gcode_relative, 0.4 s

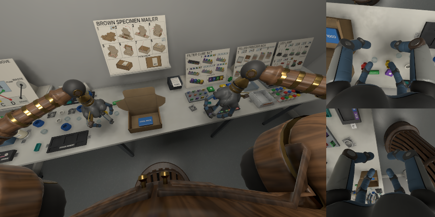R 416 -360 209, -5 23 -97, -70 69 20, 60, tips 0 -40 179, 39 0 179, 0 40 179, -40 0 179. L 505 324 130, 0 -4 -100, -81 59 -2, 83, tips 0 52 179, 51 0 179, 0 -51 179, -51 0 178. Base. Head -8 56. Camera 104 -10 765, 56 -8 -83, -14 -99 0

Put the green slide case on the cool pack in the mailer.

T1 G91 G1 X0.5 Y0.1 Z-0.2
T2 G91 G1 X83.5 Y29.7 Z-2.5 A-0.6 B0.0 C1.5 S71.0
T2 M100 (thumb) 0.0 -3.4 -0.6
T2 M100 (index) -4.6 0.0 -1.1
T2 M100 (middle) 0.0 4.8 -0.7
T2 M100 (ring) 4.0 0.0 -0.7
